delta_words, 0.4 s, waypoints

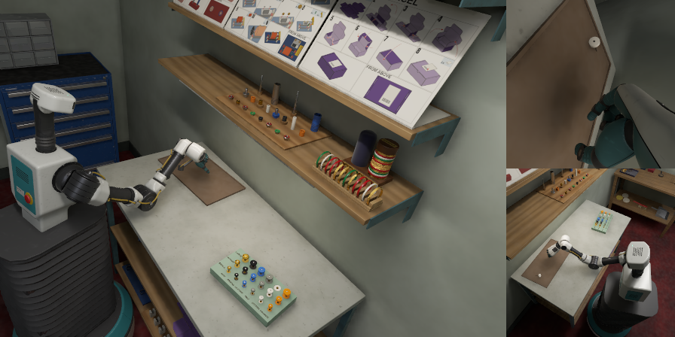R -104 1121 1578, 52 82 23, -50 7 86, 23, tips 15 20 124, 15 73 126, 6 43 74, -10 40 66, -21 39 60. Base. Camera 1189, 7 57 82, 99 -13 0

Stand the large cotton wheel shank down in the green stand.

R left 116 down 7 away 127 tipaway 9 ccw 25 tipright 4t500500500i500500500m500500499r500500499l500500500 B500500500
